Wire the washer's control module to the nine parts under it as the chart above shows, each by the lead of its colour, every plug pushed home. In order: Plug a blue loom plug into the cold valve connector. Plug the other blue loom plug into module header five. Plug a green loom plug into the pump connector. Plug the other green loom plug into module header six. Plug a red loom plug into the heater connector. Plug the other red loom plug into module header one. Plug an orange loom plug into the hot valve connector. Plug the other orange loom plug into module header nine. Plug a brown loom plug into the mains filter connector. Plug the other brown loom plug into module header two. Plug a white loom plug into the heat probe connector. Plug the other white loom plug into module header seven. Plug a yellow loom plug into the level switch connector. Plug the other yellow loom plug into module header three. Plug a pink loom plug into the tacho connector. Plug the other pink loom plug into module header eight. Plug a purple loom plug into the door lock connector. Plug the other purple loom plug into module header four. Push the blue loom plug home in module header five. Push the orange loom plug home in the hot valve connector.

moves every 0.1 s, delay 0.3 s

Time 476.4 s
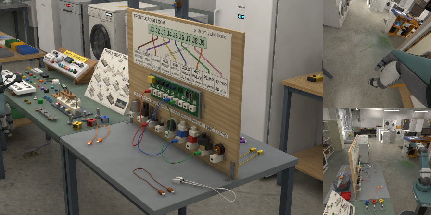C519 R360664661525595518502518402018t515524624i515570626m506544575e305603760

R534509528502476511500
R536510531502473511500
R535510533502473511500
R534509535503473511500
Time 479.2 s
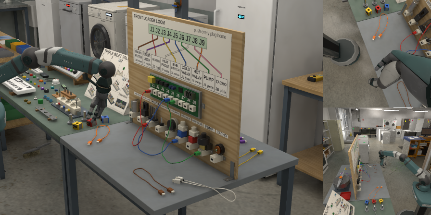C519 R419691763456575450519562576018t515524624i515570626m506544575e354627788

R496510538508473507500
R495509538509473508500
R495509537509473508500
R494510537509474508500
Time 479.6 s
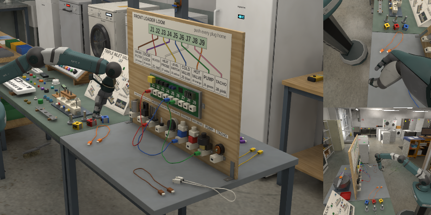C519 R420695781471577443479553582018t515524624i515570626m506544575e356628797

R492509536509474509500
R490509536510474509500
R490510536510474509500
R489510535511475510500
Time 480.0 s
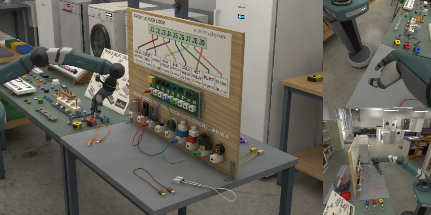C519 R418699798485582445442537572018t515524624i515570626m506544575e358630807

R489511534511475511500
R493521533511477510500
R498531529509481509500
R505533518506488506500
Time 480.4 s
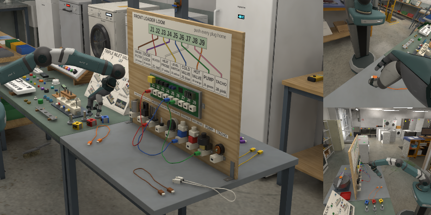C519 R415703813492588453417520551018t515524624i515570626m506544575e359633816

R509529507
R506517501
R502506499
hold
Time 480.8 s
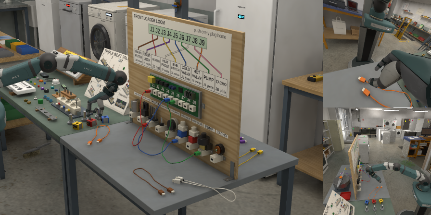C519 R413715827492593465403501523018t515524624i515570626m506544575e362643824

hold
R494510496501499500500
R487521492503498500500
R482528489504498499500
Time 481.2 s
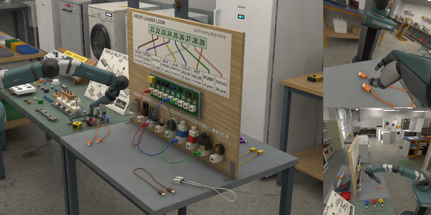C519 R415720828493593465403501522018t515524624i515570626m506544575e364648824

R481532487504498499500
R486534488503499500500
R491533490
R495525494501500500500
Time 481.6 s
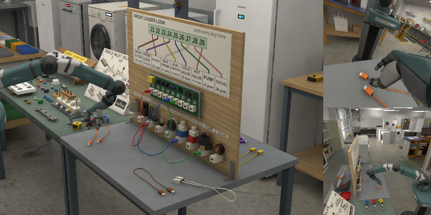C519 R410728825494595468402500520018t515524624i515570626m506544575e362643823

R498515497
R499507499
hold
hold
